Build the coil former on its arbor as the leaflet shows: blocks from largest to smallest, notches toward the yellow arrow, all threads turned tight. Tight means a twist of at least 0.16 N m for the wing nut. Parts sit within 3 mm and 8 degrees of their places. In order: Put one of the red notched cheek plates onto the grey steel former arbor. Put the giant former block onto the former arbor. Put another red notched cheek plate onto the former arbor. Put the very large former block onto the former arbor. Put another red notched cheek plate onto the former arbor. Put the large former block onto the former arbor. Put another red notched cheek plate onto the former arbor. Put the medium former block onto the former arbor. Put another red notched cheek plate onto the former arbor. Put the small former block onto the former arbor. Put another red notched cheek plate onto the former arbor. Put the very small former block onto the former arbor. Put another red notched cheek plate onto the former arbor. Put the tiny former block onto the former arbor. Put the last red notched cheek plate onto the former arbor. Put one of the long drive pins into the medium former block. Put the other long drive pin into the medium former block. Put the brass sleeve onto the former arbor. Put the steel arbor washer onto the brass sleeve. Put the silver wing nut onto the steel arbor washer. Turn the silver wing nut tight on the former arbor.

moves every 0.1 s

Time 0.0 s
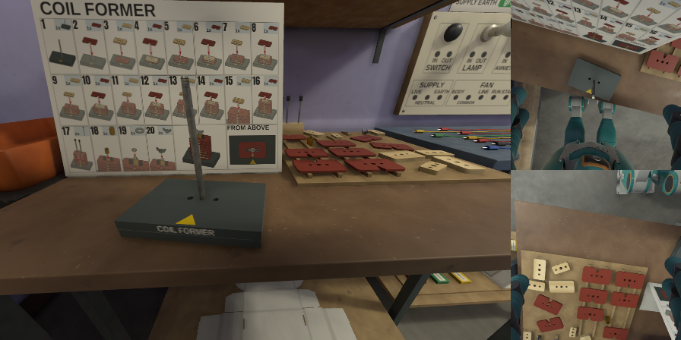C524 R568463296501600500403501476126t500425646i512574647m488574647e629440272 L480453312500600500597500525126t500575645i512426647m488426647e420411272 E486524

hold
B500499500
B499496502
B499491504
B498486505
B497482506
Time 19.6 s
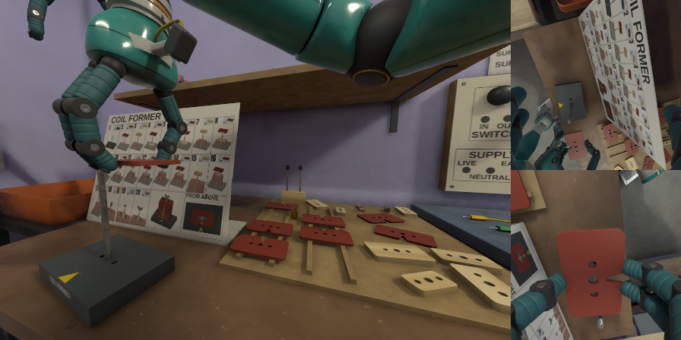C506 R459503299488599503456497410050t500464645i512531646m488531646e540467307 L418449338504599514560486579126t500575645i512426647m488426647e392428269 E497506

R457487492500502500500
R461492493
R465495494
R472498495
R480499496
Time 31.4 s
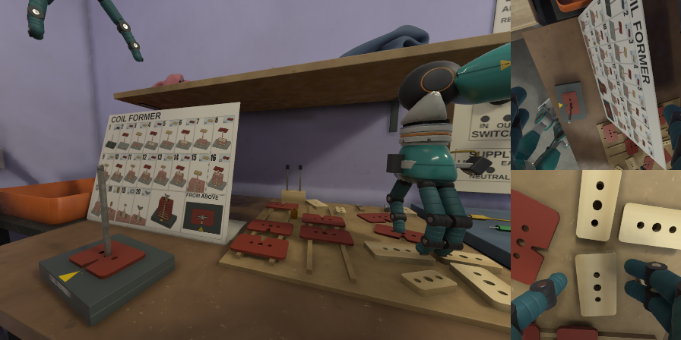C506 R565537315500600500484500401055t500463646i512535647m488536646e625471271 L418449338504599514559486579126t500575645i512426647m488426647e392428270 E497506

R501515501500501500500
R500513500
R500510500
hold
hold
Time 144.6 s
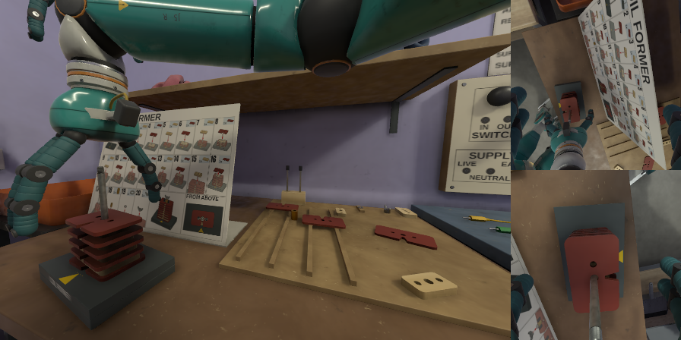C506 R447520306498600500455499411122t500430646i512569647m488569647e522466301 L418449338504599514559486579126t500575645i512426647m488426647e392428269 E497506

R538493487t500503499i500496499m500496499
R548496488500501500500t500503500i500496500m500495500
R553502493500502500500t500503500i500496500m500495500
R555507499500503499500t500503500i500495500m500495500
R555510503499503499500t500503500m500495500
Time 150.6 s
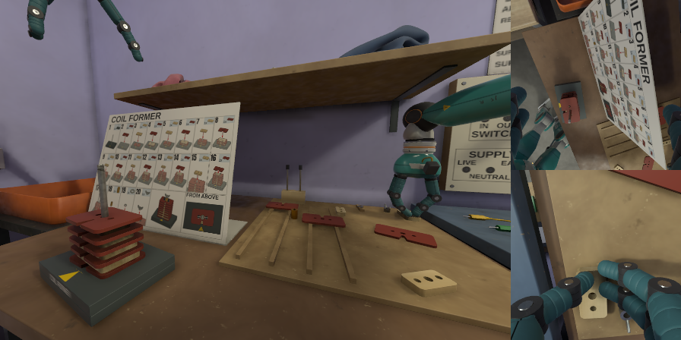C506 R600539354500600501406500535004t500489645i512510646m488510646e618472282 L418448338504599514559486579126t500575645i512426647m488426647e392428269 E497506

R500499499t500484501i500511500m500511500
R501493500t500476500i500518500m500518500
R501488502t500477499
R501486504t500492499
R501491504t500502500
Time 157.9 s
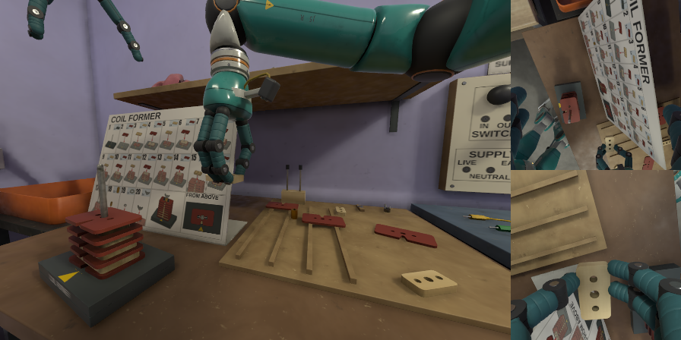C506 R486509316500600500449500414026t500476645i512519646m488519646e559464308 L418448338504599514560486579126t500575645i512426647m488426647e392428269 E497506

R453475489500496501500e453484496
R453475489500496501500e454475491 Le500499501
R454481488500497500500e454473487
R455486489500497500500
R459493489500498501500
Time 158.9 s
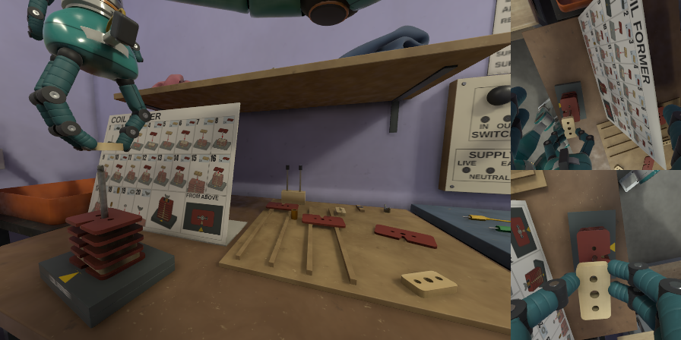C506 R447498306500600500455500411026t500476645i512519646m488519646e521453298 L418449338504599514559486579126t500575645i512426647m488426647e392428269 E497506

hold
hold
hold
R500505498499500500500
R501511498498500500500
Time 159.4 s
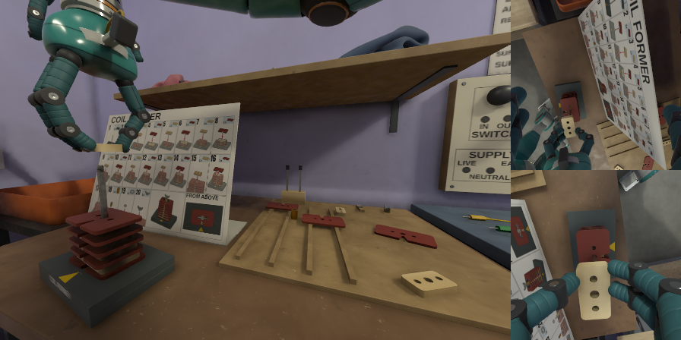C506 R447498306499600500455500411026t500476645i512519646m488519646e521453298 L418449338504599514560486579126t500575645i512426647m488426647e392428269 E497506

R501513499498500500500
R500511500
R500510499
R500510499
R500509500
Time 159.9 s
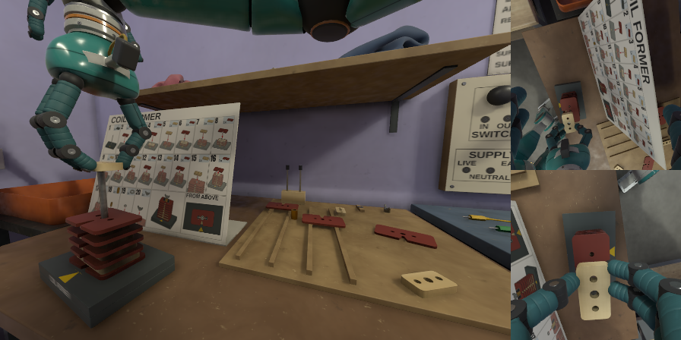C506 R447505306499600498455498411026t500476645i512519646m488519646e522457299 L418449338504599514559486579126t500575645i512426647m488426647e392428269 E497506

R500507500
R500505500
hold
hold
hold
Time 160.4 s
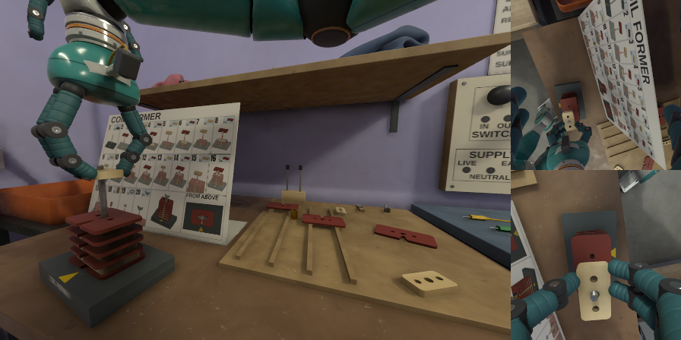C506 R447507306499600498455498411026t500476645i512519646m488519646e522458299 L418449338504599514559486579126t500575645i512426647m488426647e392428269 E497506

hold
hold
R499506500
R499513500499500500500
R500520500
R500523500499500500500
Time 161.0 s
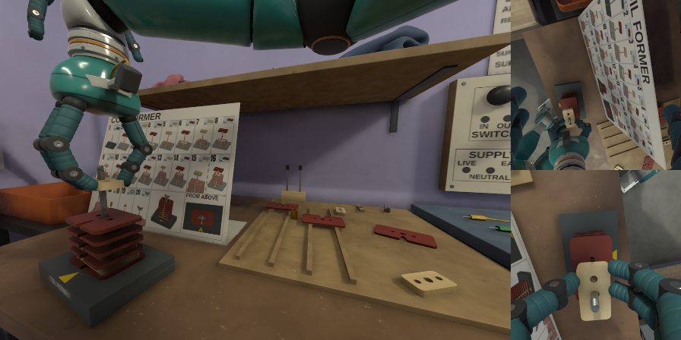C506 R447511306499600497455497411026t500476645i512519646m488519646e522461300 L418449338504599514559486579126t500575645i512426647m488426647e392428269 E497506

R500523500499500499500
R500520500499500499500
R499515500499500500500
R500509500t500516494i500486495m500488496
R500504500t500506499i500495499m500496499
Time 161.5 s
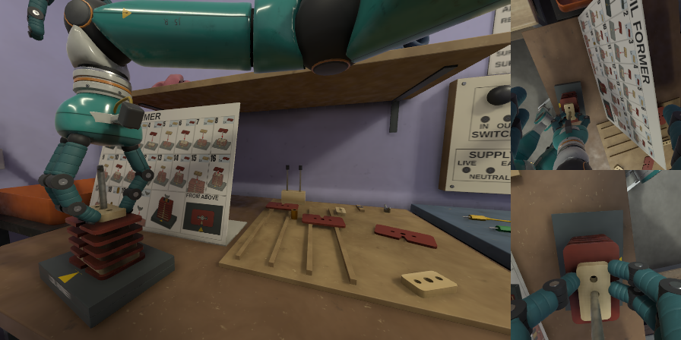C506 R447522306500600495455496411026t500476645i512519646m488519646e522466301 L418449338504599514560486579126t500575645i512426647m488426647e392428269 E497506

Rt500499500i500501500m500501500
Rt500498500i500502500m500502500
Rt500497500i500503500m500503500
Rt500496500i500504500m500504500
Rt500493501i500509500m500508500
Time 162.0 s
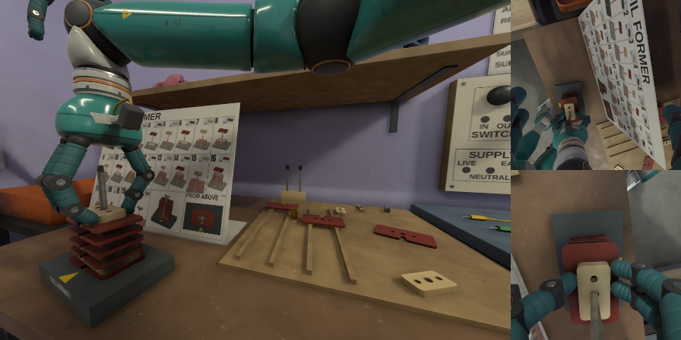C506 R447522306500600495455496411032t500474644i512522647m488523646e522466301 L418449338504599514560486579126t500575645i512426647m488426647e392428269 E497506

Rt500492501i500509500
Rt500492501i500506500
Rt500495501i500501500
hold
R500500500
Rt500501500
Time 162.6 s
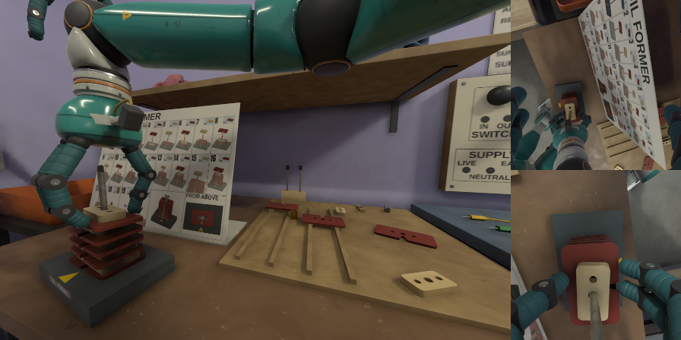C506 R447522306500600495455496411048t500465646i512530647m488529646e522466301 L418449338504599514559486579126t500575645i512426647m488426647e392428269 E497506

Rt500501500
hold
Rt500501500
Rt500502500
R500501500t500504500i500496500m500497501
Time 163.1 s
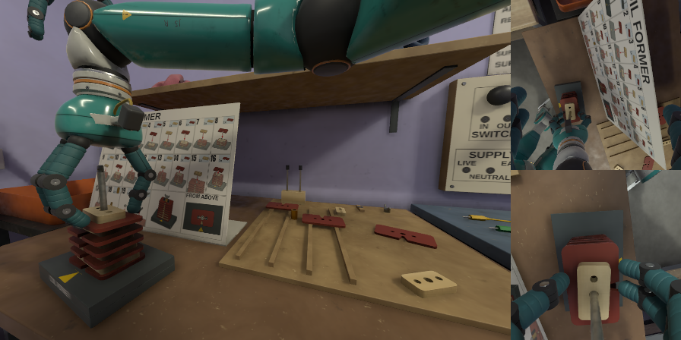C506 R447522306500600495455496411047t500466646i512530647m488529646e522466301 L418449338504599514559486579126t500575645i512426647m488426647e392428269 E497506

Rt500505500i500495500m500496501
Rt500506500i500495500m500495500
Rt500506500i500495500m500494500
Rt500506500i500499500m500494500
Rt500506500m500499500
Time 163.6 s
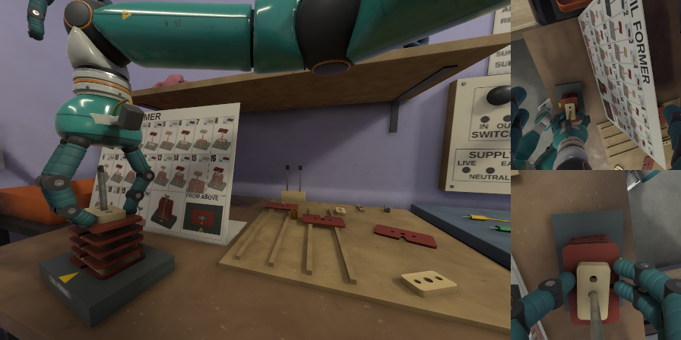C506 R447522306500600495455496411037t500471646i512525647m488525647e522466301 L418449338504599514559486579126t500575645i512426647m488426647e392428269 E497506

Rt500505499i500496499m500496499
Rt500513496i500489497m500489497
Rt500521492i500482495m500482494
Rt500524491i500480494m500480493
hold
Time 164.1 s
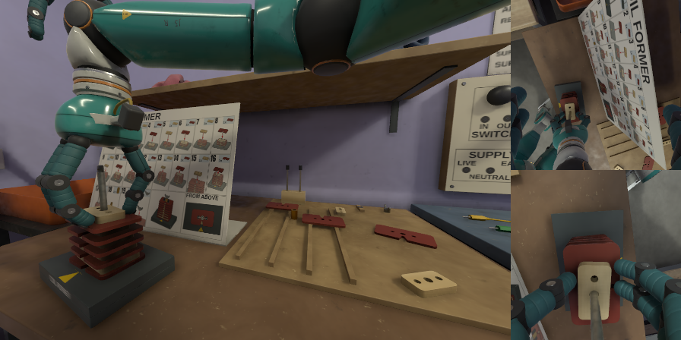C506 R447522306500600495455496411036t500472646i512526647m488525647e522466301 L418449338504599514559486579126t500575645i512426647m488426647e392428269 E497506

Rt500518494i500486496m500486495
Rt500506498i500496498m500496498
Rt500498499i500503499m500503499
Rt500497500i500504500m500504500
Rt500497500i500504500m500505500
Rm500503500
Rt500497501i500501500m500501500
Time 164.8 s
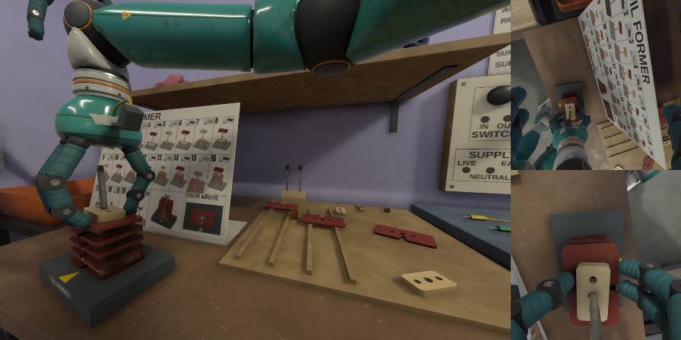C506 R447522306500600495455496411042t500470645i512529647m488530647e522466301 L418449338504599514559486579126t500575645i512426647m488426647e392428269 E497506

hold
hold
hold
hold
R497501502
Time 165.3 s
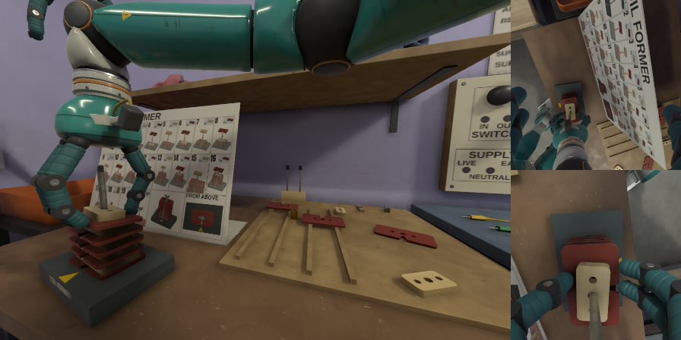C506 R447522306500600495455496411043t500469646i512530647m488530647e522466301 L418449338504599514559486579126t500575645i512426647m488426647e392428269 E497506

R494501504t500499500
R493500505
R493500505
R495500504
Rm500498499
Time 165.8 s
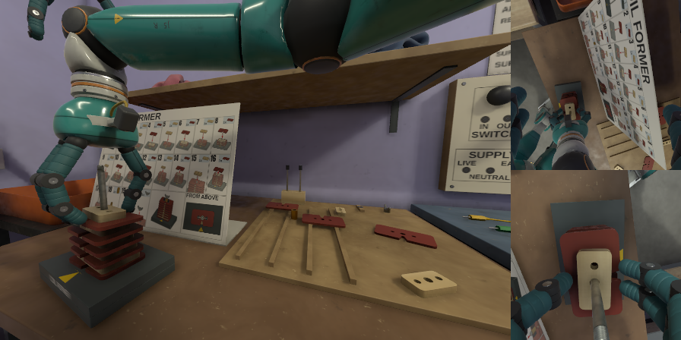C506 R444522308500600495455496411045t500469646i512530647m488531647e518466299 L418449338504599514559486579126t500575645i512426647m488426647e392428269 E497506

hold
Rt500504500i500496500m500495500
Rt500505500i500495500
Rt500505500i500495500m500496500
Rt500505500i500495500m500501500
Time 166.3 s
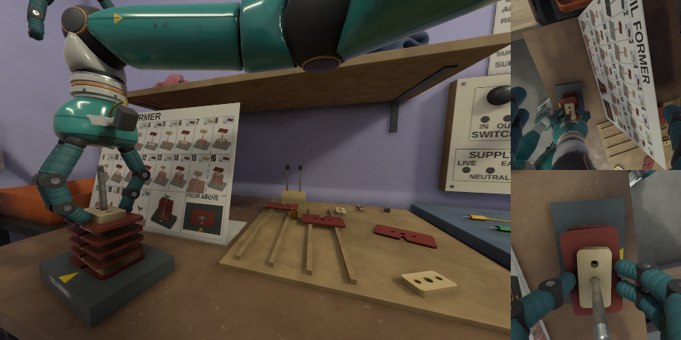C506 R444522308500600495455496411038t500472646i512526647m488527647e518466299 L418449338504599514560486579126t500575645i512426647m488426647e392428269 E497506

Rt500501500i500499500m500499500
Rt500509497i500493498m500493498
Rt500517494i500487496m500486496
Rt500524491i500481494m500481494
Rt500523491i500482494
Rt500517494i500487496m500486496
Rt500506498i500496498m500495498
Rt500498500i500502500m500501500
Rt500497500i500503500m500502500
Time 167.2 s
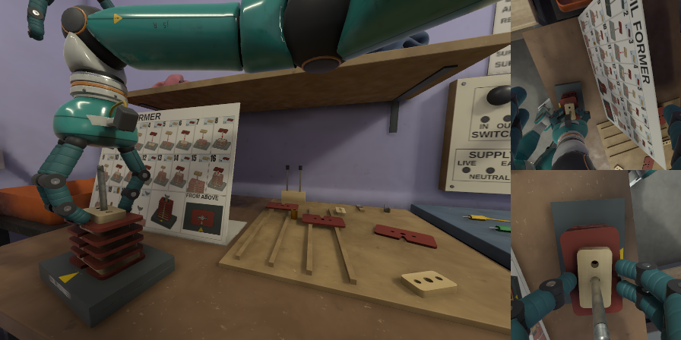C506 R444522308500600495455496411037t500473645i512526647m488528647e518466299 L418449338504599514559486579126t500575645i512426647m488426647e392428269 E497506

R500501500t500496500i500504500
Ri500502500
Rt500497501
Rt500497501
hold
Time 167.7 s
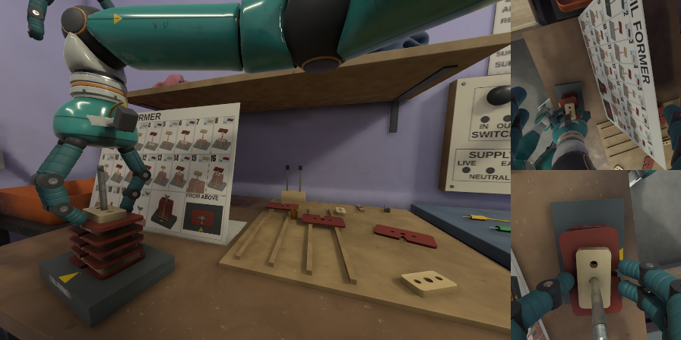C506 R444522308500600495455496411042t500470645i512529647m488529647e518466299 L418449338504599514559486579126t500575645i512426647m488426647e392428269 E497506

hold
R500499500
R500498500t500493500i500504500m500504500
R500498500t500484500i500512500m500512500
Rt500487500i500511500
